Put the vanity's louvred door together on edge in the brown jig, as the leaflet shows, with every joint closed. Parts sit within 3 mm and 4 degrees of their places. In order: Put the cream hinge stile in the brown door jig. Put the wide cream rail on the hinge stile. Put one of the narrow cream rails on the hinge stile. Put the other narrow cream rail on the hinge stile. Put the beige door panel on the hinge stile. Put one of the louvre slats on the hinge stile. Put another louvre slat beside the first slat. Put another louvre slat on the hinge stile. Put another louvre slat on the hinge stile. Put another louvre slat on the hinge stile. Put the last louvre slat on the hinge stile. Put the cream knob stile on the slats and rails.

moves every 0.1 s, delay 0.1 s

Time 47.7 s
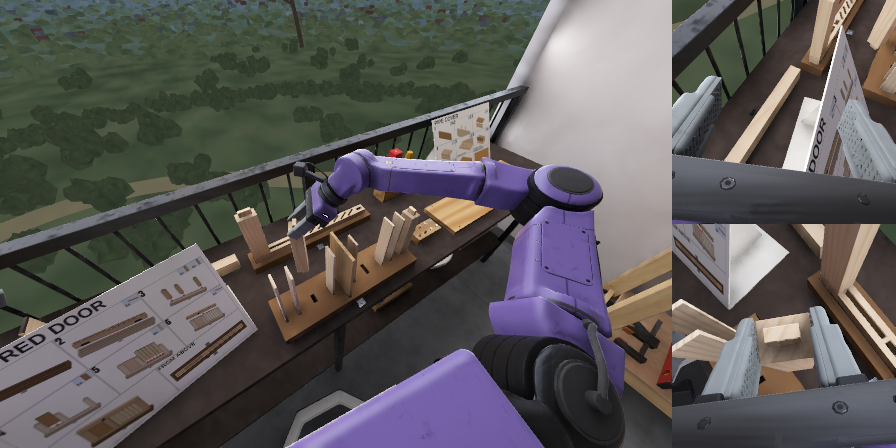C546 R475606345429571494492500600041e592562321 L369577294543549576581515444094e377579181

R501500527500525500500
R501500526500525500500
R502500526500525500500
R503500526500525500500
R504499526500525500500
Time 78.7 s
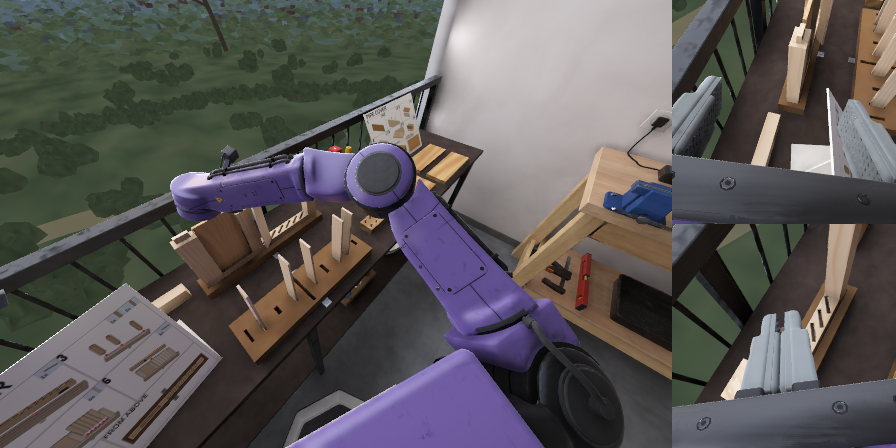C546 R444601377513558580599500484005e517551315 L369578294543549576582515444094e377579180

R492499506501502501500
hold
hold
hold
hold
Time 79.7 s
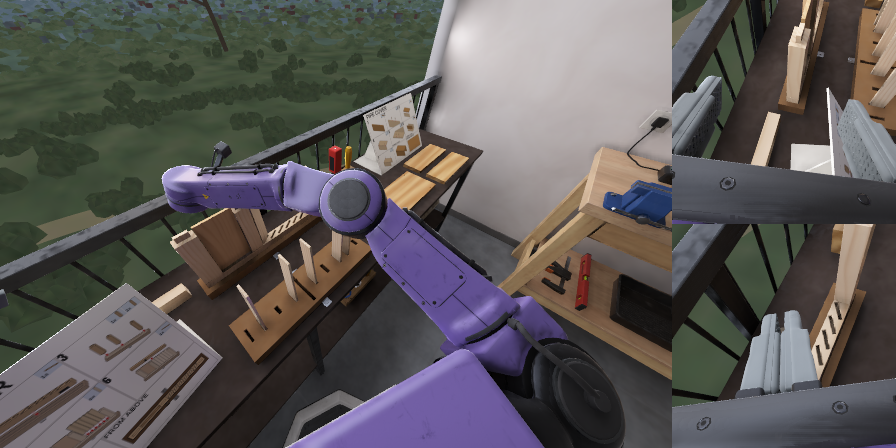C546 R440601382516558580598500480005e510557312 L369578294543549576581515444094e377579180

R500506500
R501507500
R501507500
R501507500
R500507500
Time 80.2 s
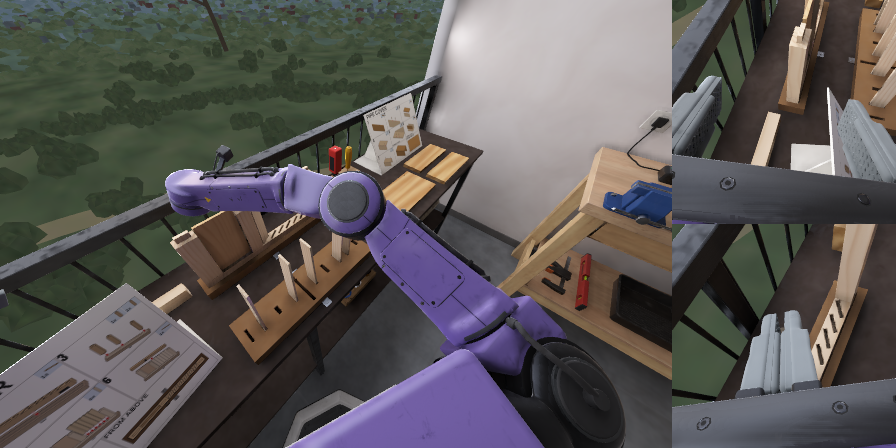C546 R440604382516558580598500480005e510558312 L369578294543549576581515444094e377579181

R500507500
R500507500
R500508500
R500508500
R500507500
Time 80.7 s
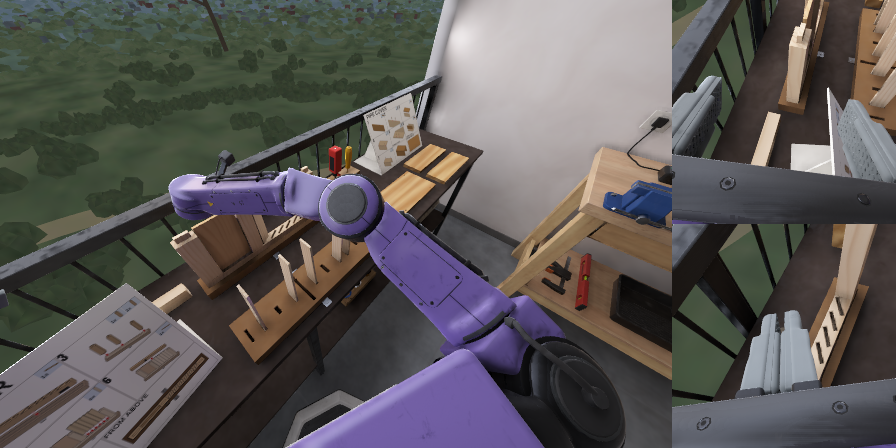C546 R440607382516558580598500480005e509560312 L369578294543549576581515444094e377579181

R500505500
hold
hold
hold
hold
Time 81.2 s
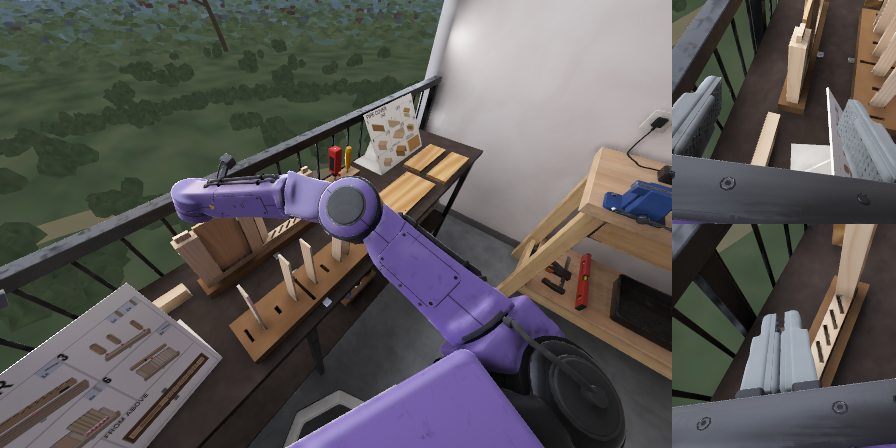C546 R440608382516557580598500480005e509560312 L369578294543549576581515444094e377579181

R500501501500500500510
R500499500500500500508
R500488500500499500500
R501476497500498500500
R502473485500492500500
R504480470499486500504
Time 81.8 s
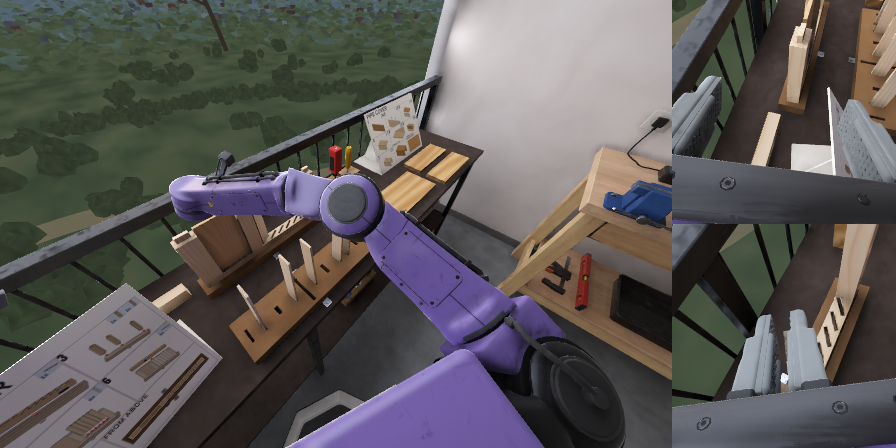C546 R440605381515557580598500481013e510558312 L369578294543549576581514444094e378579180

R505490460499480500500
R506497455499478501506
R505502452499477501500
R505503451499477501508
R505503451499477500500
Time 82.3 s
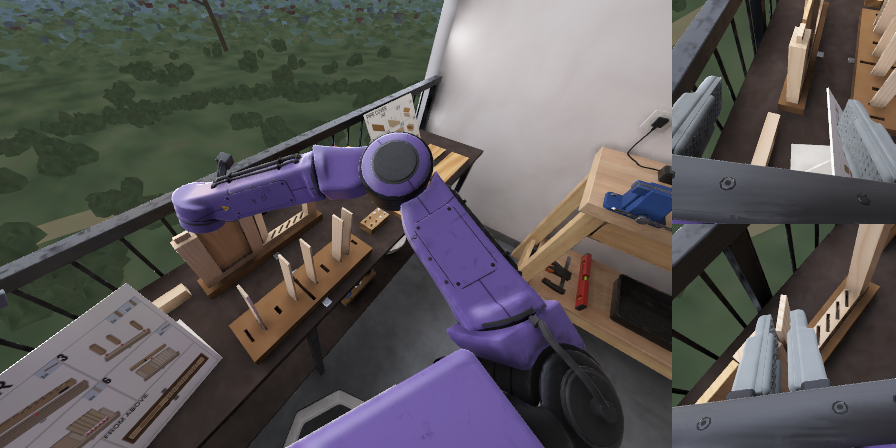C546 R441601364491558581600501510021e528544318 L369578294543549576581515444094e377579180

R505503451500477500500
R505503451500476500500
R505504450499476501504
R505504450499476501500e527494504
R505504450499477500500e525496504
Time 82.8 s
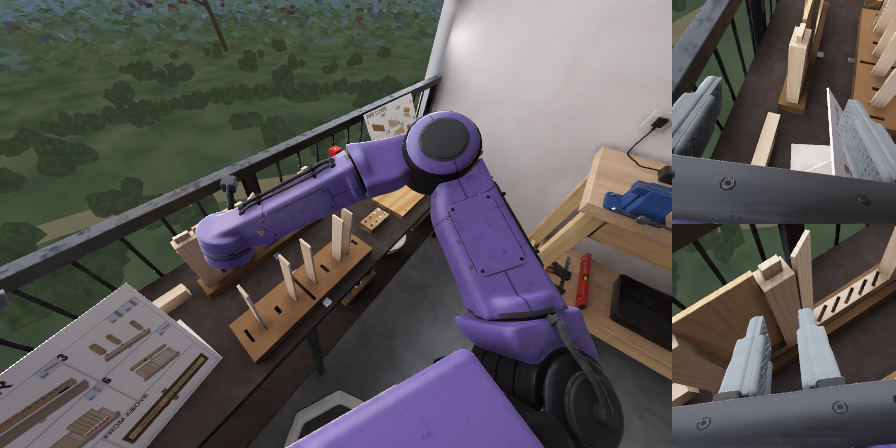C546 R443602344465557574591502542025e541541321 L369578294543549576581515444094e377579181

R505503450499477500500e523497503
R505504448499477500503
R507507445499480500500
R509510442500484500500
R509511448500490500500
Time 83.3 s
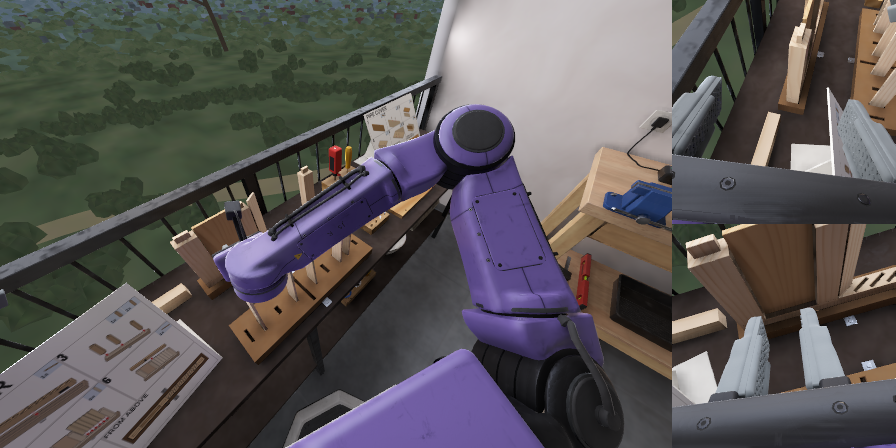C546 R445603325445558560575502566028e548540322 L369578294543549576581515444094e377579181

R507510459
R504507476
R502504489
hold
hold
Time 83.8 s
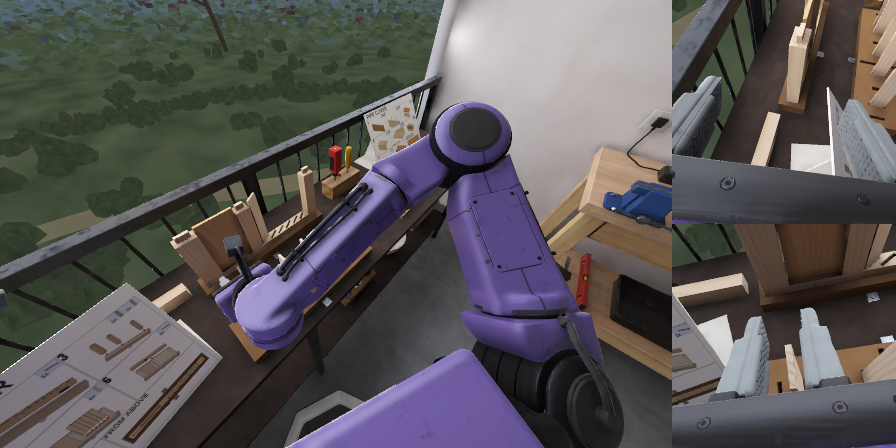C546 R448606310440558555569502573028e545539321 L369578294543549576581515444094e378579181

hold
hold
R500507499
R500515499500499501500
R500521499
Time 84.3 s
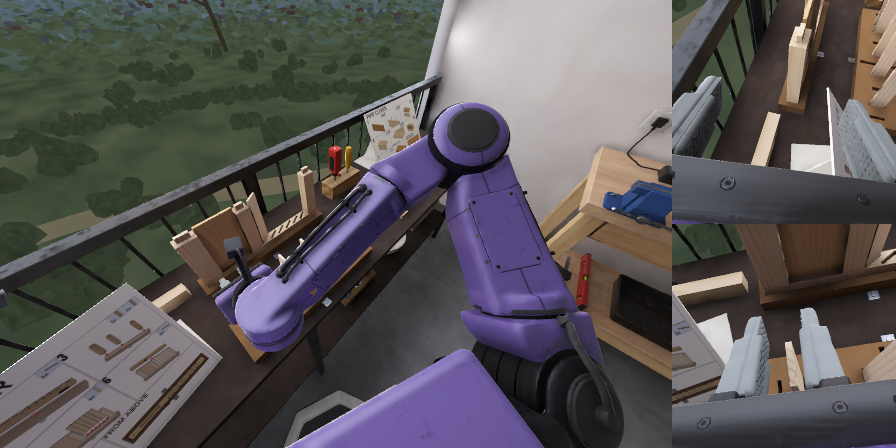C546 R448607309440558555569502573028e544539321 L369578294543549576581515444094e377579181

R500522499
R500516499
hold
hold
hold
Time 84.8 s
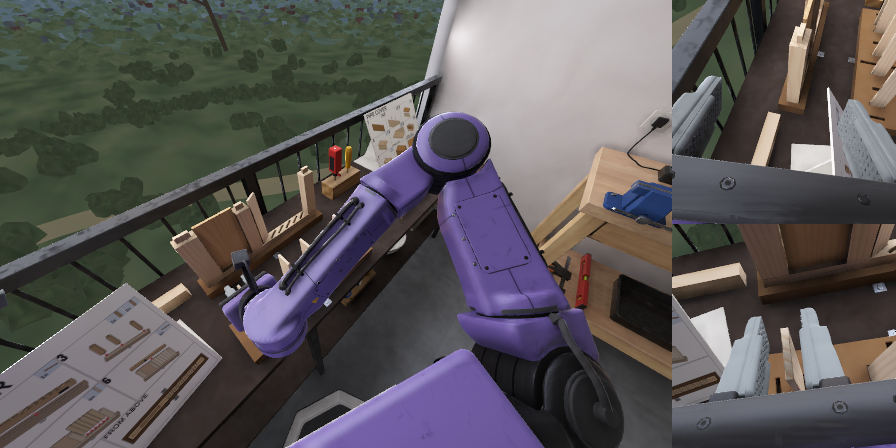C546 R448614309439557555568503573028e541542322 L369578294543549576581515444094e377579180

R500500500499500500472
hold
hold
hold
R501498500
R501490500
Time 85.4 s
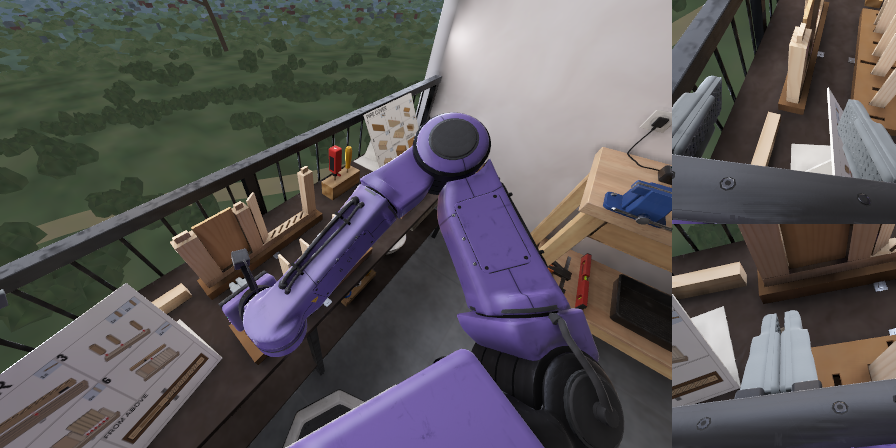C546 R448614309439558554568503573005e541543322 L369578294543549576581515444094e377579180

R500479501
R494465506501503500500
R488456513501507499500
R480464525502513499500
R476479537502518498500
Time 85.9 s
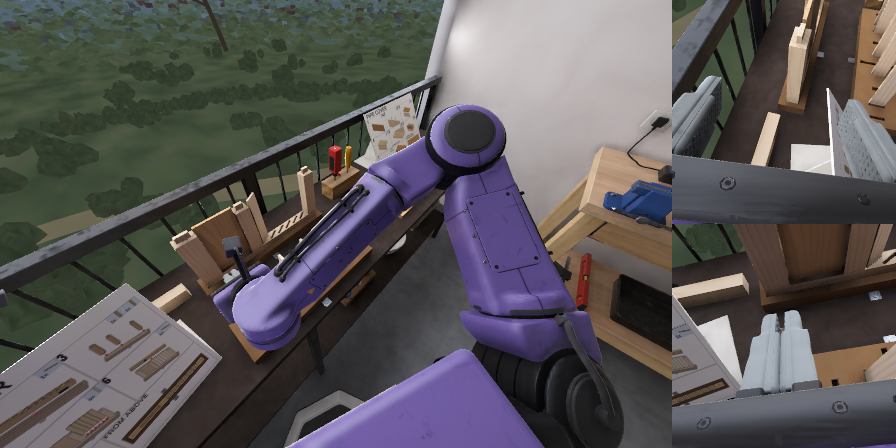C546 R446605311441558556570503571005e544539321 L369578294543549576581515444094e377579180

R484493549501522499500
R496498558501523499500
R509500563501524500500
R516499566501524500500
R519500566501524500500
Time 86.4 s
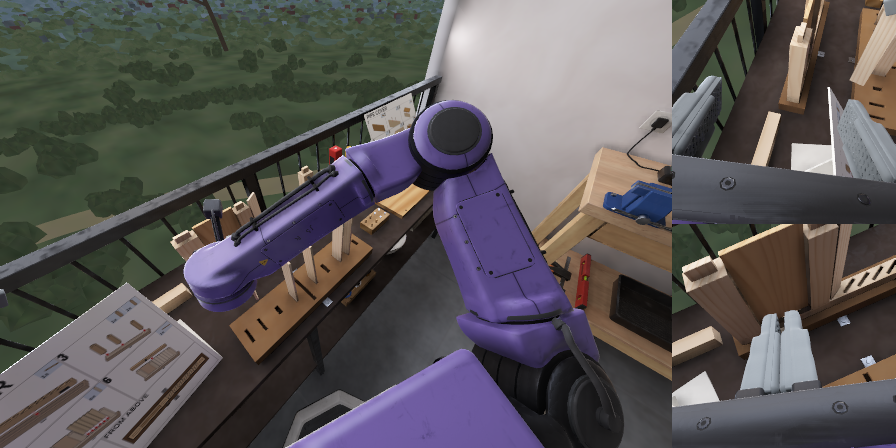C546 R442600333463558573589500545005e537538318 L369578294543549576582515444094e378579180

R518500566500524500500
R518501565500524500500
R518501565500524500500
R519500565501524500500
R517500565501524500500
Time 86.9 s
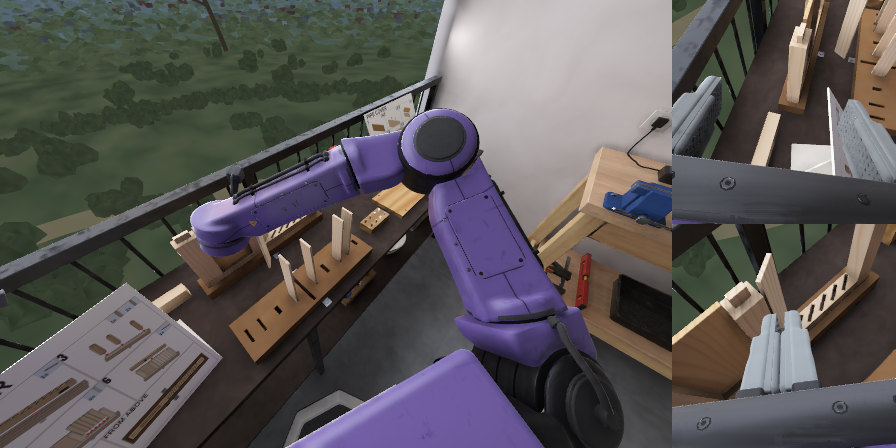C546 R449600357487558580599500516005e535541319 L369578294543549576582515444094e378579180

R505501563501522500500
R490502559501520501500
R481502546501515501500
R478502533501510501500
R485500517
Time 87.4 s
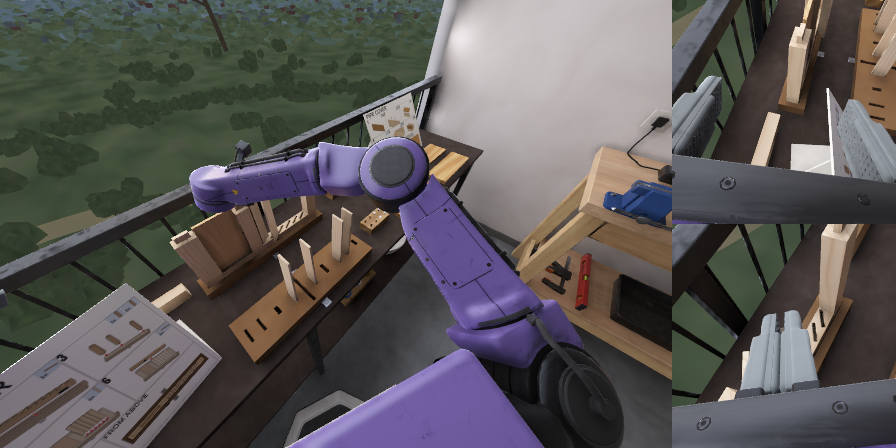C546 R449601383512558580599500485005e522550318 L369578294543549576582515444094e377579180

hold
R498499502
R500500501
hold
hold
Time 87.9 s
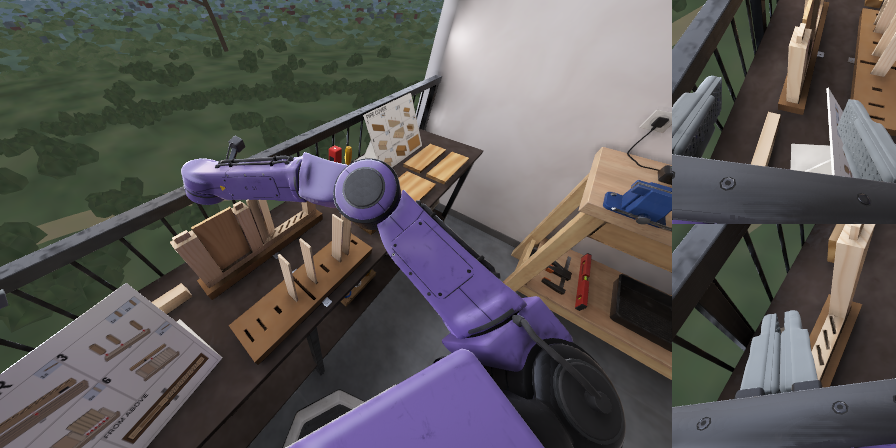C546 R445601387515558580598501481005e515555315 L369578294543549576581515444094e377579180

R501500500
R503500500
R503501501
R502503501
R501505500
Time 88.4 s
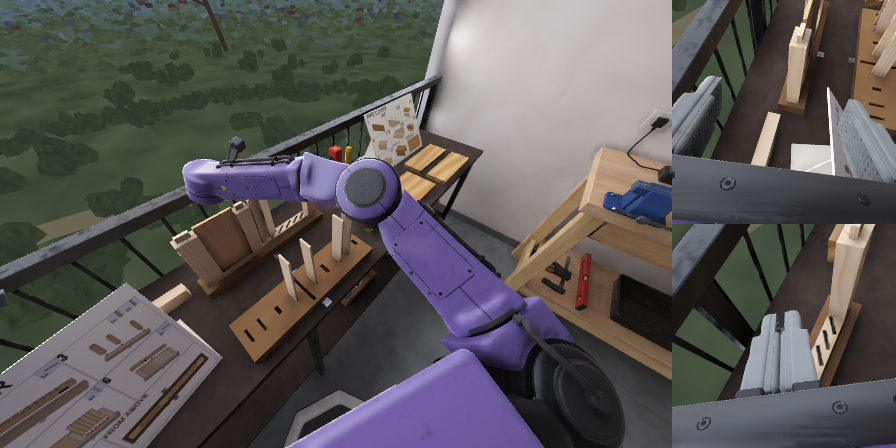C546 R446601388515557580598501481005e516555316 L369578294543549576581515444094e377579181

R500507500
R500507500
R501507500
R501507500
R501508500
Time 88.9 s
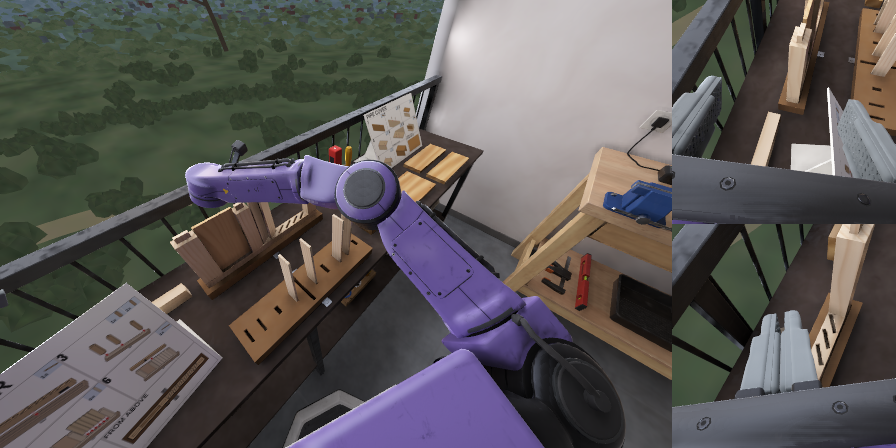C546 R446603388515557580598501481005e516556316 L369578294543549576581515444094e377579180

R500508500
R500508500
R500507500
R500507500
R500506500
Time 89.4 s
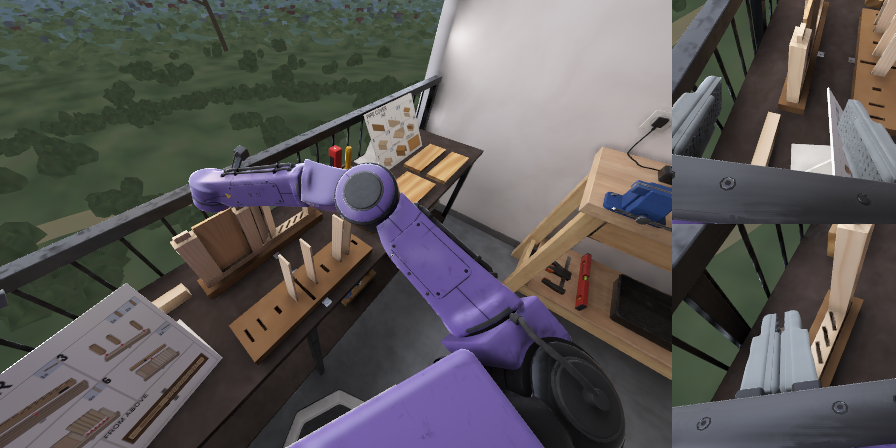C546 R446607388515557580598501481005e515558316 L369578294543549576581515444094e377579180

R500505499
hold
hold
hold
hold
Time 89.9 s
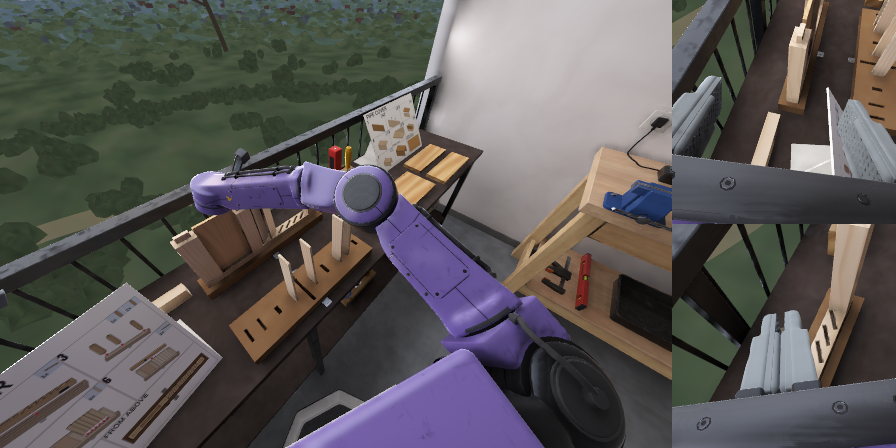C546 R446608388515557581598501481005e515559317 L369578294543549576581515444094e377579181

R500501501499500499510
R500499500499500500508
R500488500
R501476497500498500500
R505474488500492500500
R509480477500485500504
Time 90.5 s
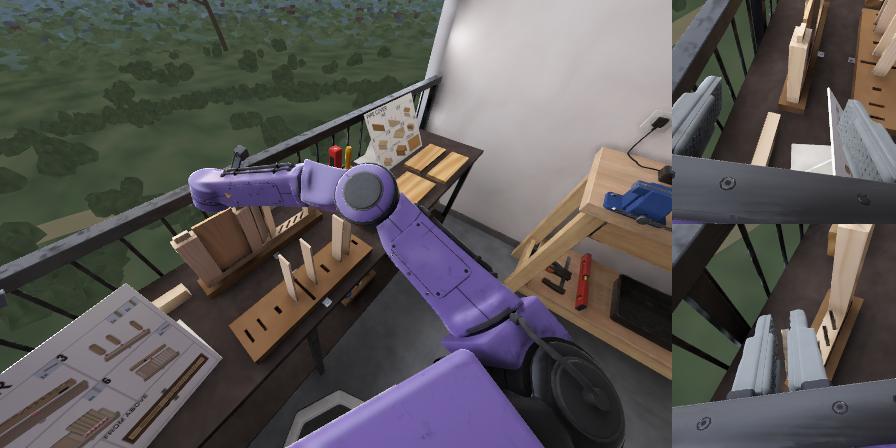C546 R446604387515558580598500482013e518555317 L369578294543549576581515444094e378579180

R512490469500480500500
R513497464500478500500
R513501462500477500500e547477509
R512503461500477500504e546481507
R512503461499477500500e544487506
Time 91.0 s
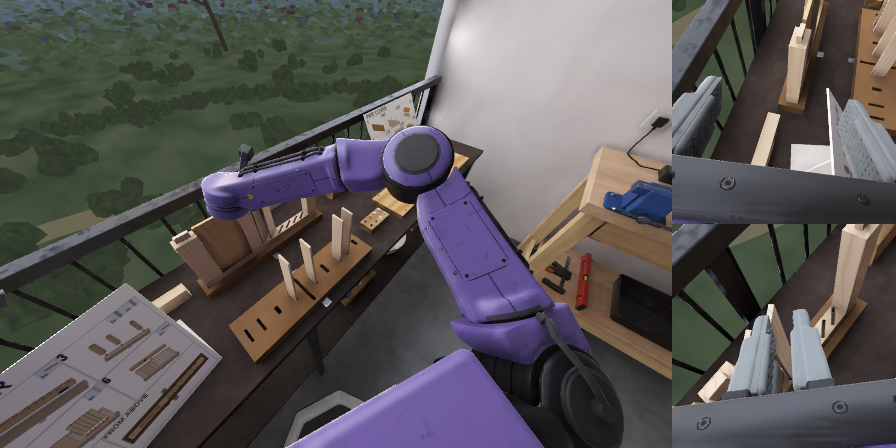C546 R450600375494557582600500507017e533545321 L369578294543549576581515444094e377579180

R512503461499477499500e544492506
R513503461499477499500
R513503461500477500504
R513504460500477500500
R513503460500477500500
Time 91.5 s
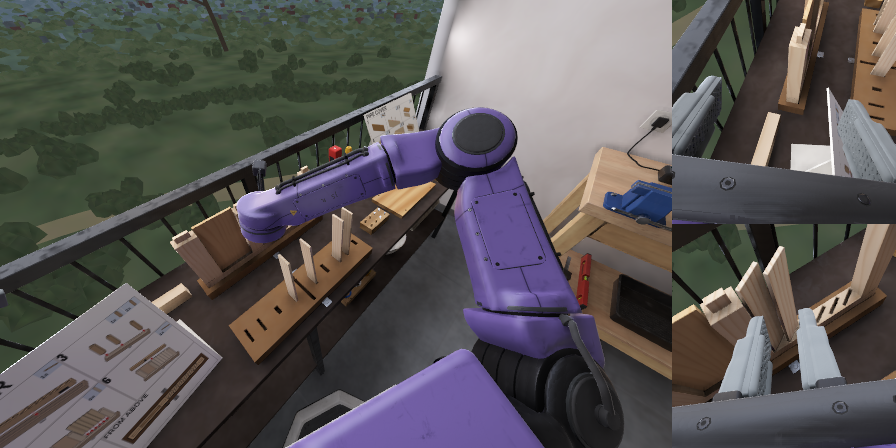C546 R456601358466557575591500542025e555541323 L369578294543549576581515444094e377579180

R513503460499477500500
R513504459499477500503
R516507453499480500500
R519510449500483500500
R519511453
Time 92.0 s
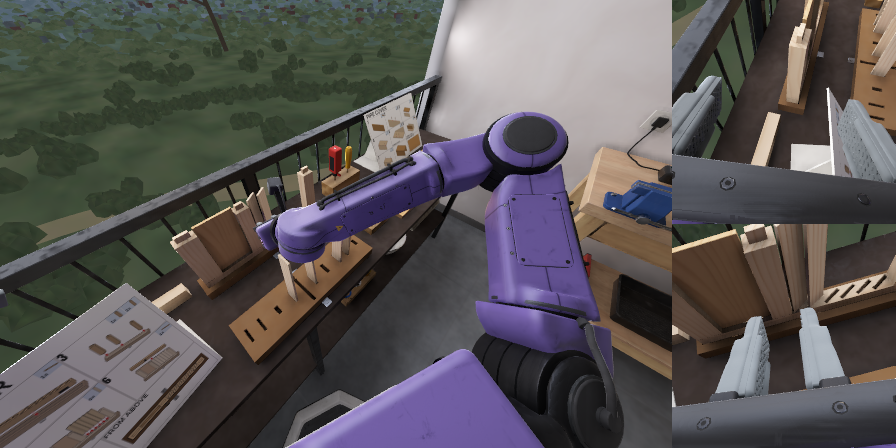C546 R461603342446557562575500566028e568543323 L369578294543549576581515444094e377579180

R515510463500494500500
R509507478
hold
hold
hold
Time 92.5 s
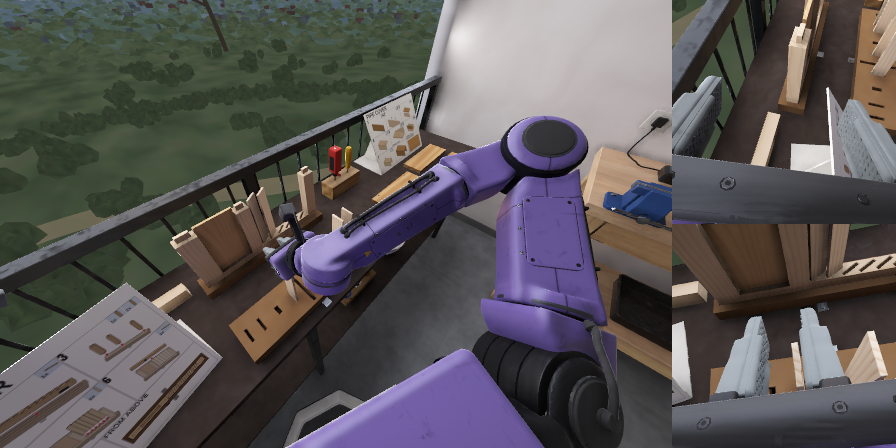C546 R466606329440557556568500573028e573544323 L369578294543549576581515444094e377579181

hold
hold
R501508500
R502516501499500501500
R503522502498500501500
R503522503498500502500
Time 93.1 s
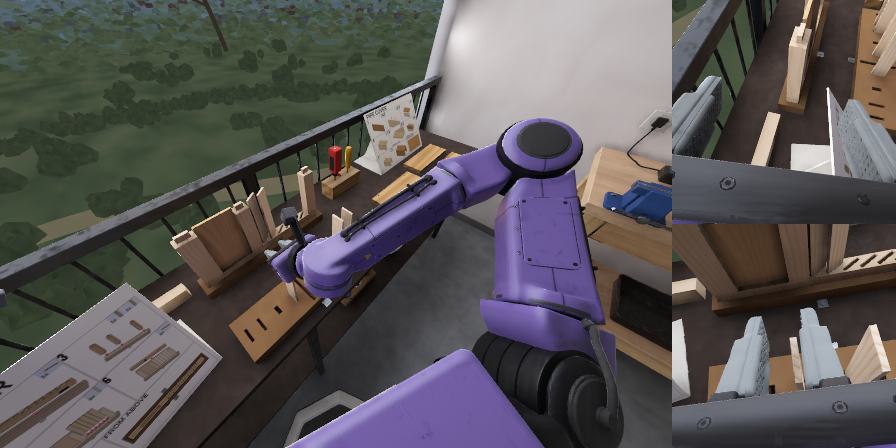C546 R467609329440557556568501573028e573545323 L369578294543549576581515444094e377579181

R502516502
hold
hold
hold
hold
R500500500500500500472
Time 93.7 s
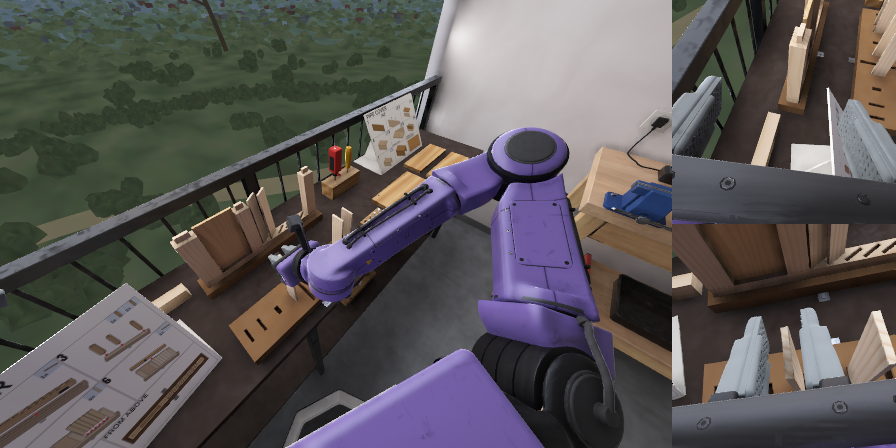C546 R467614329439557555568503573028e573549325 L369578294543549576581515444094e377579181

hold
hold
hold
R501494500
R501485501
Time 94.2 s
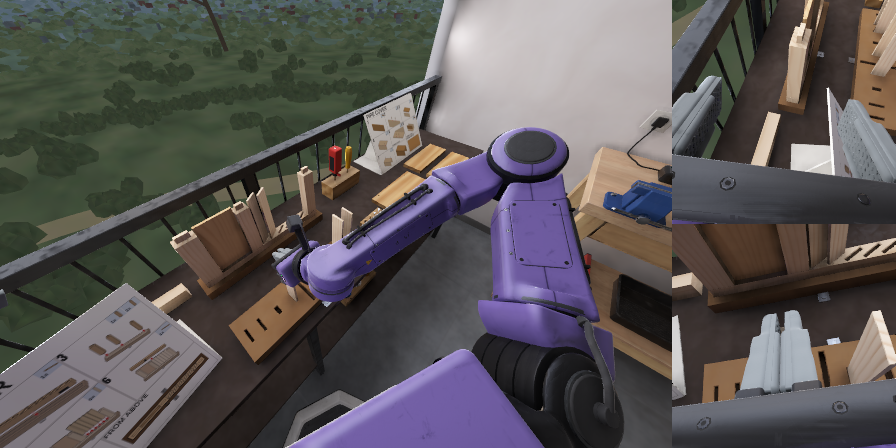C546 R467614329439557555568503573005e573549325 L369578294543549576581515444094e377579181

R497471504500501500500
R491459508500504499500
R483459518501509499500
R475472529502516498500
R474487538502520498500
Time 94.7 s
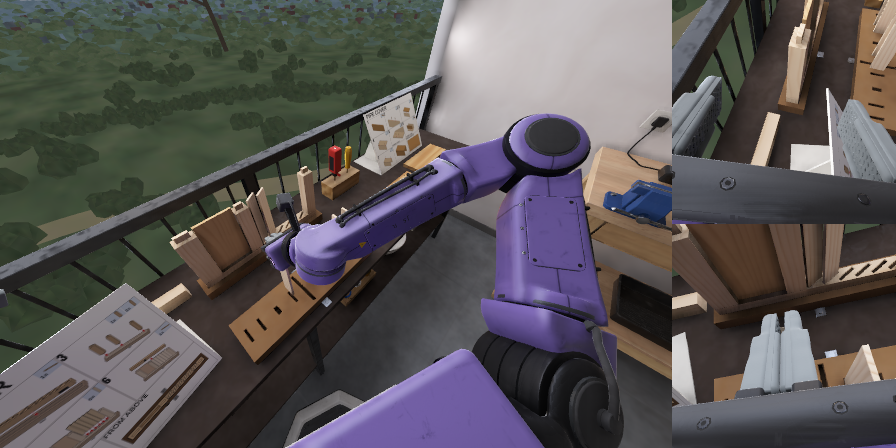C546 R464602333443558559573502569005e572543322 L369578294543549576581515444094e377579181

R481496545501523499500
R492499548501524500500
R500500550501524500500
R504500551501524500500
R504500551500524500500
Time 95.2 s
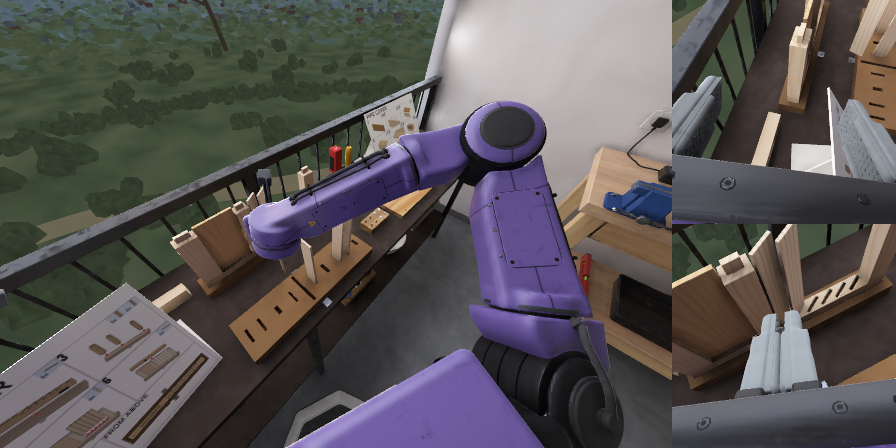C546 R458600352465558574591500542005e556539322 L369578294543549576582515444094e377579180

R504501551500524500500
R504501550500524500500
R504500549501524500500
R505500549501524501500
R499500550501523501500
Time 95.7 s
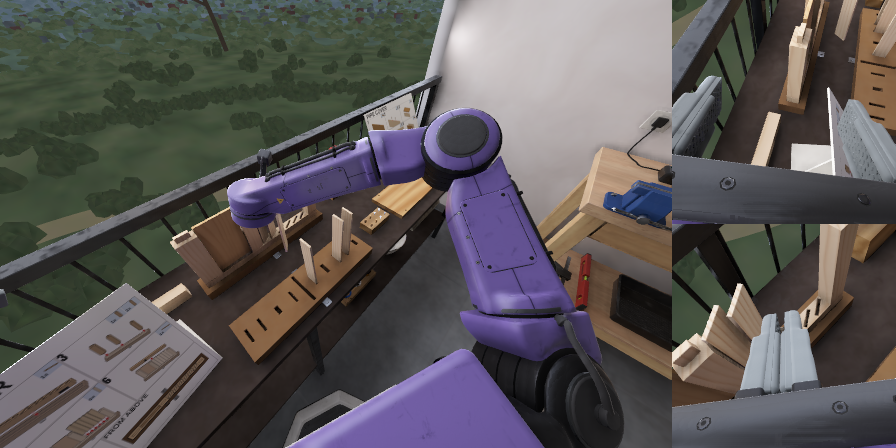C546 R460600372493558581600500509005e545541322 L369578294543549576582515444094e377579180

R487502551501522500500
R478502547500518500500
R475503537501513500500
R480502524501507500500
hold
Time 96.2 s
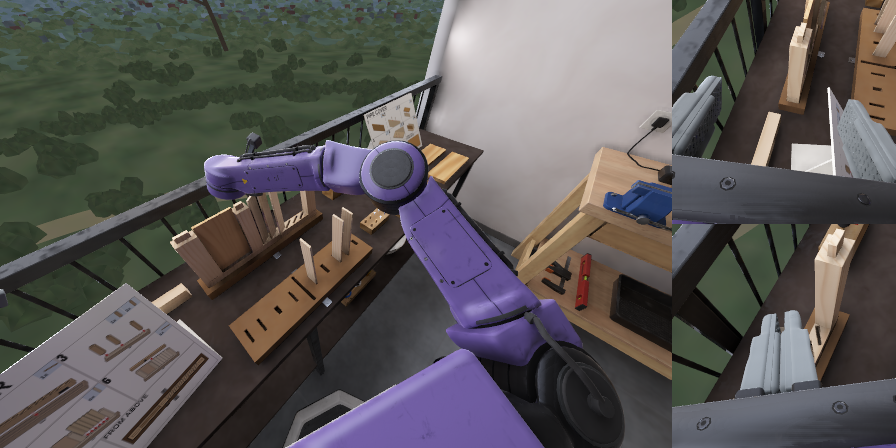C546 R454601391515558580598500482005e525551319 L369578294543549576582515444094e378579180

hold
hold
hold
hold
hold
